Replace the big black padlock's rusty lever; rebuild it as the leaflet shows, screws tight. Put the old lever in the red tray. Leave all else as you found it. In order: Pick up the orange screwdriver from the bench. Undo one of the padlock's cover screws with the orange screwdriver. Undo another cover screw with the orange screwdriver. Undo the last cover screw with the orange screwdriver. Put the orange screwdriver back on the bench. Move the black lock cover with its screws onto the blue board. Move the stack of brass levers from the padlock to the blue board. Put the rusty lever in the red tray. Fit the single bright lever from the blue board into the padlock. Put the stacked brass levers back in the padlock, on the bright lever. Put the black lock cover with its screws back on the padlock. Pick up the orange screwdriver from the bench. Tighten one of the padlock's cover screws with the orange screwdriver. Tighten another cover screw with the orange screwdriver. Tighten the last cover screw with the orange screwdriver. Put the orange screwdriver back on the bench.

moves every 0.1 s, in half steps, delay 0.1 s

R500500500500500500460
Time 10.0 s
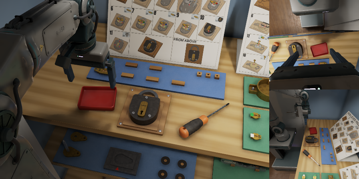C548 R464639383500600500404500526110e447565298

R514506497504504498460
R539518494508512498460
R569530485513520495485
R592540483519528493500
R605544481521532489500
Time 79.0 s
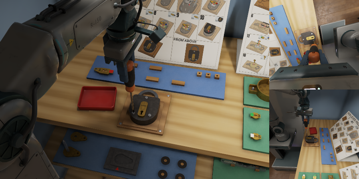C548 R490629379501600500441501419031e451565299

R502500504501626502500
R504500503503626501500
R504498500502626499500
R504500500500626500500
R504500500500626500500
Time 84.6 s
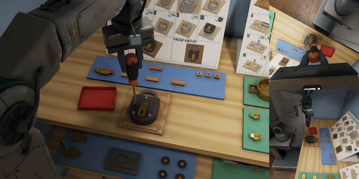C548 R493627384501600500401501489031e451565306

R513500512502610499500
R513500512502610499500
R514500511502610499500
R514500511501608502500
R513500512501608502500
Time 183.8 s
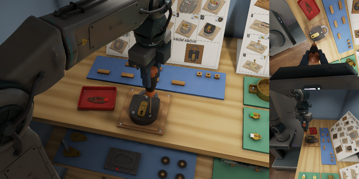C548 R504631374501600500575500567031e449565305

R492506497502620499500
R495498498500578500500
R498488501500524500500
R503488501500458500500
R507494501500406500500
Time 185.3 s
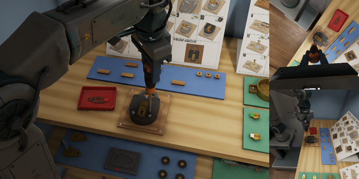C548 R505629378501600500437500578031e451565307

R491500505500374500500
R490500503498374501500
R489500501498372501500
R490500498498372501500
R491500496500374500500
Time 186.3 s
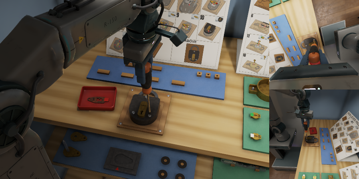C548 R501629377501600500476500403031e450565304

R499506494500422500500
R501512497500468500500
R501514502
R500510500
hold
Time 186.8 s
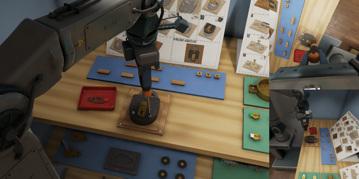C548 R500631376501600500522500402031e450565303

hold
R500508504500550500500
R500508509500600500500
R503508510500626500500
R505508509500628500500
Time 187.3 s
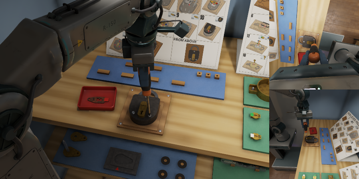C548 R500631377501600500479500402031e450565304

R506508508500628500500
R508508507500628500500
R510508506500628500500
R511508504500630500500
R510508502500630500500
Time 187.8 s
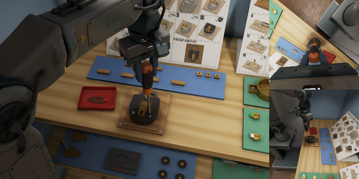C548 R502631378501600500403501474031e451565307

R510508497501628502500
R509508495500628500500
R508508494500628500500
R507508492500630500500
R504508491501630502500
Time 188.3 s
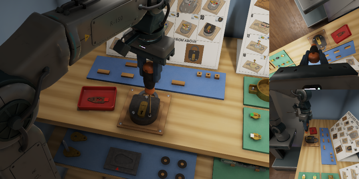C548 R505631378501600500434501575031e451565307

R503508492501628502500
R500508491500628500500
R497508490500628500500
R495508491502630499500
R494508492503630501500
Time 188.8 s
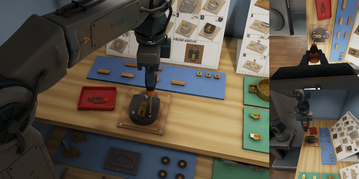C548 R505631375501600500538500592031e450565305

R493508495501628502500
R491508496500628500500
R490506498500620500500
R495498498502580499500
R498488501500526500500
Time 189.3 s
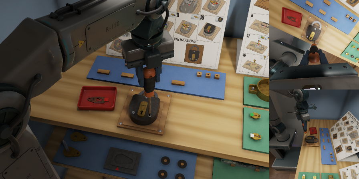C548 R503631374501600500599499511031e448565304

R503488501500458500500
R508494503500406500500
R511500504498380501500
R510500506498374501500
R506500508498374501500
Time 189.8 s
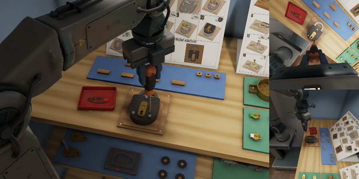C548 R504629374501600500576500565031e449565305

R503500510500374500500
R503500510500374500500
R501500511498374501500
R498500510498374501500
R496500509498374501500
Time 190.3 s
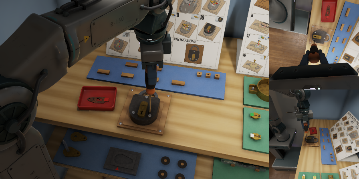C548 R505629377501600500476500597031e451565307

R495500507500374500500
R492500506500374500500
R491500505498374501500
R490498503498374501500
R489500501498372501500
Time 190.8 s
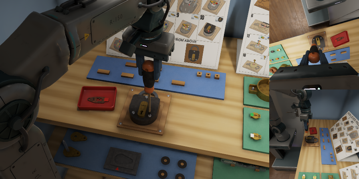C548 R503629378501600500402501522031e451565307

R490500498500372500500
R490500494500374500500
R492498493500374500500
R494500492498374501500
R495500491498374501500
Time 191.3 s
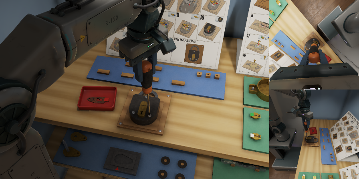C548 R501629377501600500437501422031e450565305

R497500490500374500500
R499500489500382500500
R499506494500422500500
R502514499
R501512502500494500500
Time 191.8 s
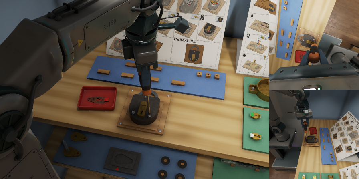C548 R500630375501600500521500402031e450565303

R500510500
hold
hold
hold
R500508504500550500500
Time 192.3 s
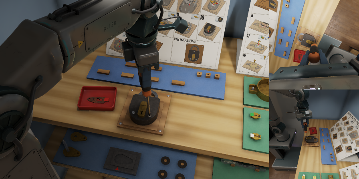C548 R500631375501600500522500403031e450565303

R500508509500600500500
R501508511500626500500
R503508510500628500500
R506508508501628502500
R508508507501630502500
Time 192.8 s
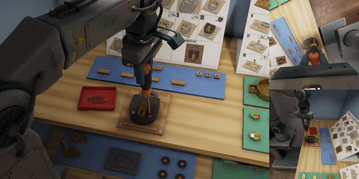C548 R501631378501600500431501427031e450565305

R509508504501630502500
R509508504500628500500
R510508502500628500500
R509508500501630502500
R509508495501630502500
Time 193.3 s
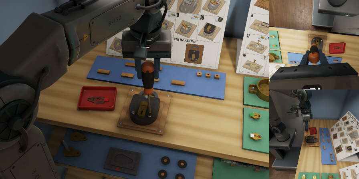C548 R504631378501600500404501530031e451565307

R508508494501628502500
R505508493501628502500
R503508492500628500500
R502508490500630500500
R500508491501630502500
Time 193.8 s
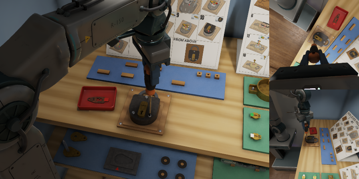C548 R505631376501600500484500599031e451565306

R497508490501628502500
R495508491500628500500
R494508492500628500500
R492508493501630502500
R491508496501630502500
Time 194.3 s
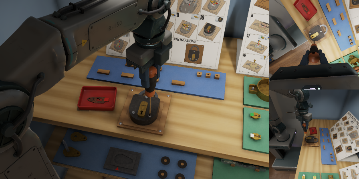C548 R504631374501600500581499558031e449565305

R489506496500620500500
R493498499500578500500
R497488499500526500500
R504488500501460502500
R508494503500408500500
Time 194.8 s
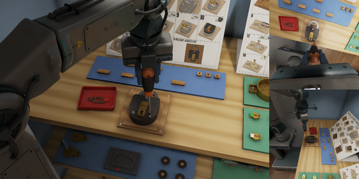C548 R503629374501600500599499517031e448565304

R509502504498380501500
R508500507498374501500
R506500508498374501500
R505500509500374500500
R503500510500372500500
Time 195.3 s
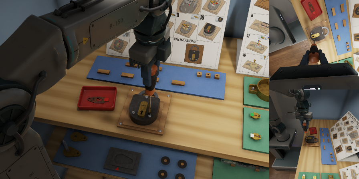C548 R505630375501600500531500595031e450565306

R501500511500374500500
R498500510498374501500
R496500509498374501500
R495498507498374501500
R492498506500374500500
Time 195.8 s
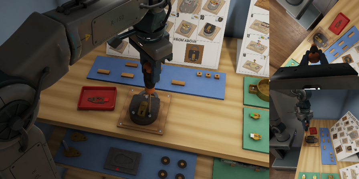C548 R504630378500600500429501570031e451565307

R491500505500372500500
R490500503500372500500
R489500501498374501500
R490500498498374501500
R491500496500374500500
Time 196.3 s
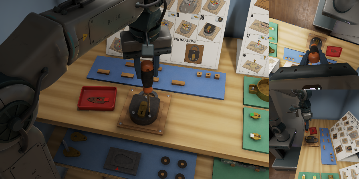C548 R502630378500600500406500467031e451565306

R492498493500374500500
R494498492500374500500
R495500491498374501500
R497500490498374501500
R497502490500382500500
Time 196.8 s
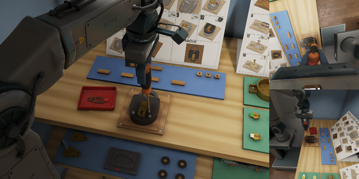C548 R500630376500600500487500401031e450565304

R499508494500422500500
R499514498500468500500
R502512499500494500500
R500510500
hold
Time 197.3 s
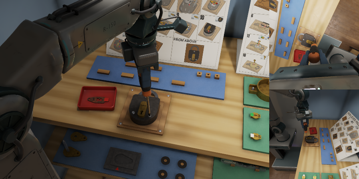C548 R500631375501600501522500403031e450565302

hold
R500508504498550501500
R499508507500600500500
R502508508501626502500
R505508509501628502500
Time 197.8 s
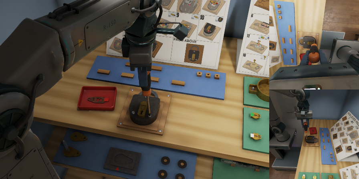C548 R500631377501600501469501405031e450565303

R506508508501630502500
R506508508498630501500
R507508505500628500500
R508508503501628502500
R509508500501628502500
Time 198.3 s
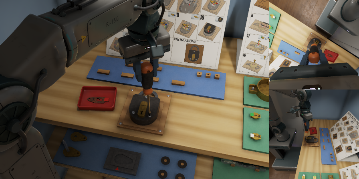C548 R502631378502600500401502485031e451565306

R509508500501630502500
R510508497501630502500
R508508494501628502500
R505508493501628502500
R503508492501630502500
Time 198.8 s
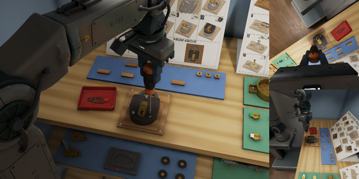C548 R505631377501600500443501582031e451565307

R502508490501630502500
R500508491501628502500
R497508490501628502500
R495508491501628502500
R492508493502630499500
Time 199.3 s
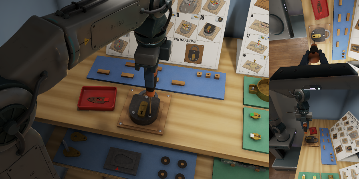C548 R505631375501600500548500588031e450565305

R491508496500630500500
R491508496501628502500
R492506497503620501500
R493498499500580500500
R498488501500526500500
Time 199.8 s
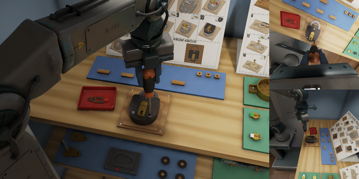C548 R503631374501600500600499508031e448565304

R503488501500458500500
R507494501501406502500
R509500504498380501500
R510500506498374501500
R506500508500374500500
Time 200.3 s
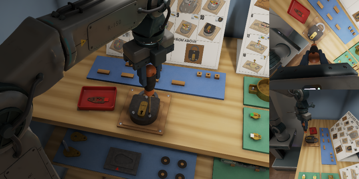C548 R504630374501600500569500573031e450565305

R505500509500374500500
R503500510498374501500
R501500511498374501500
R498500510498374501500
R496500509500374500500
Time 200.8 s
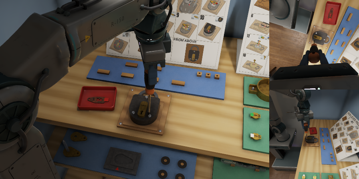C548 R505630377500600500466501594031e451565307

R493498508500374500500
R492500506500374500500
R493500504498374501500
R490500503498372501500
R489498501500372500500
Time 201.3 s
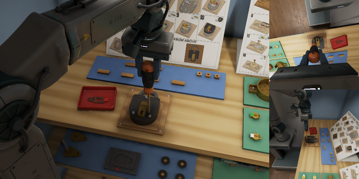C548 R503630378500600500401500511031e451565307

R490500498500374500500
R491500496500374500500
R493500495498374501500
R494500492498374501500
R495500491500374500500
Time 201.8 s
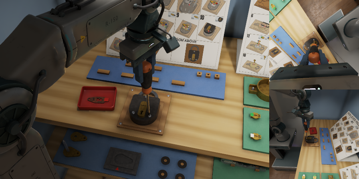C548 R501630377500600500446500416031e450565305

R497500490500374500500
R497500490500382500500
R499506494500422500500
R501512497500468500500
R500512500
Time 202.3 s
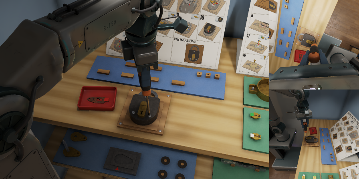C548 R500631376501600500522500402031e450565302

R500510500
R500508500
R500508500
hold
hold
R500508504498550501500
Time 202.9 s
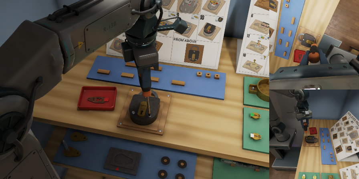C548 R500631375501600501522500402031e450565302

R500508509498600501500
R501508511500626500500
R504508507501628502500
R505508506501628502500
R508508507501628502500
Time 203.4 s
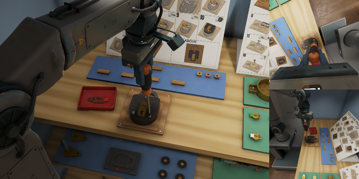C548 R501631378501600501431501428031e450565305

R507508505499628503500
R509508504501628502500
R509508500501630502500
R508508498501630502500
R507508496501628502500
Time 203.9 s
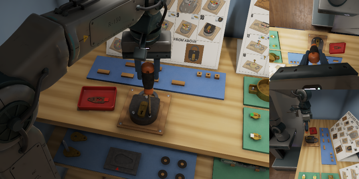C548 R503631378501600500405501530031e451565307

R507508496501628502500
R505508493501628502500
R504508491501630502500
R502508490501630502500
R500508491501628502500
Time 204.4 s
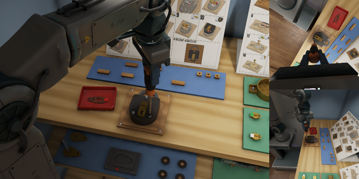C548 R505631376501600500484500599031e451565306

R497508490501628502500
R495508491503628501500
R492508493502630499500
R491508496500630500500
R491508496501628502500
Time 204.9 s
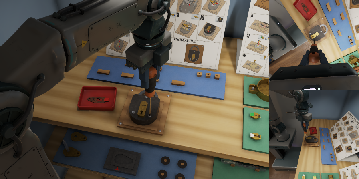C548 R504631374501600500582499558031e449565304

R492508497503618501500
R495508498500562500500
R500506500500504500500
R503498501501482502500
R501488502500482500500
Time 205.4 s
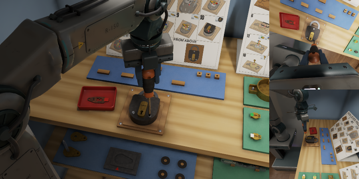C548 R503631373501600500598499519031e449565304

R504488503500450500500
R506494504500408500500
R509500504498384501500
R508500507498378501500
R506500508498378501500
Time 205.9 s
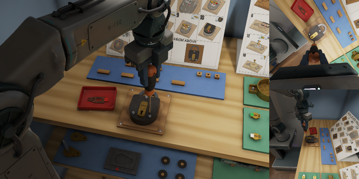C548 R504630375501600500558500581031e450565305

R505500509500378500500
R501500511500378500500
R498500510500378500500
R498500510498378501500
R496500509498378501500
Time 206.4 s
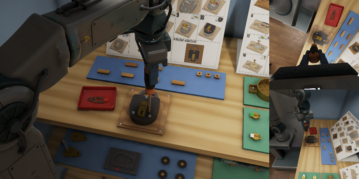C548 R505630377501600500457500590031e451565307

R493498508498378501500
R491500505500378500500
R490500503500378500500
R489500501500378500500
R491498500498378501500
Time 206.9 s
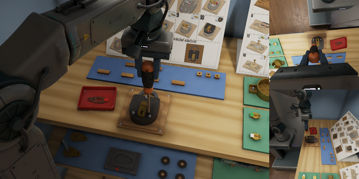C548 R503630378501600500400501505031e451565306

R490500498498378501500
R491500496500378500500
R492500493500378500500
R494498492500376500500
R495500491498378501500
